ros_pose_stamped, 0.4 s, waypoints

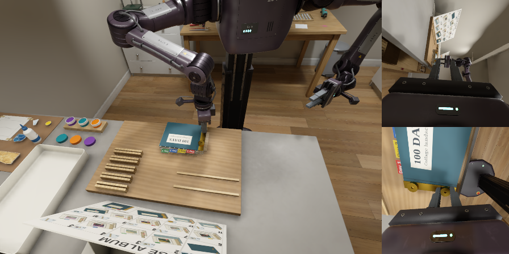R 365 -238 67, 0 -1 -100, -100 -1 0, 22. L 336 195 132, 48 -88 0, 0 0 100, 24. Base. Camera 908 -265 663, -68 -3 -73, 4 100 -8
right_pose: {position: {x: 0.3648, y: -0.2381, z: 0.0665}, orientation: {x: 0.710, y: -0.704, z: 0.003, w: 0.002}}
right_gripper: {position: 0.0222}
left_pose: {position: {x: 0.3361, y: 0.1950, z: 0.1320}, orientation: {x: 0.685, y: 0.176, z: 0.177, w: 0.684}}
left_gripper: {position: 0.0243}
base: {forward: 0.0000, left: 0.0000, turn_left: 0.000}

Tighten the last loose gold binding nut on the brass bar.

right_pose: {position: {x: 0.3651, y: -0.2360, z: 0.0669}, orientation: {x: 0.334, y: -0.942, z: 0.001, w: 0.001}}
right_gripper: {position: 0.0000}
left_pose: {position: {x: 0.3364, y: 0.1952, z: 0.1322}, orientation: {x: 0.684, y: 0.176, z: 0.177, w: 0.685}}
